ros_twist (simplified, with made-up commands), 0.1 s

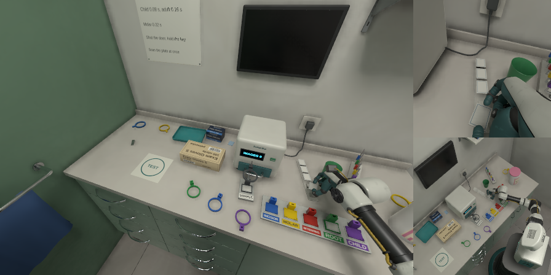R 471 -471 54, 18 37 -91, 84 -54 -6, 22, tips 17 21 107, 17 72 108, 6 44 66, -10 42 59, -22 41 53. Base. Camera 75 -8 669, 77 -2 -64, -3 -100 0

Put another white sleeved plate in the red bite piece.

twist: {linear: {x: -0.097, y: 0.064, z: 0.039}, angular: {x: -0.05, y: 0.08, z: -1.10}}
gripper: {position: 0.007}
thumb: {thumb_x: 0.000, thumb_y: 0.000, thumb_z: 0.000}
index: {index_x: 0.000, index_y: 0.000, index_z: 0.000}
middle: {middle_x: 0.000, middle_y: 0.000, middle_z: 0.000}
ring: {ring_x: 0.000, ring_y: 0.000, ring_z: 0.000}
little: {little_x: 0.000, little_y: 0.000, little_z: 0.000}
cmd_vel: {linear: {x: 0.000, y: 0.000}, angular: {z: 0.00}}
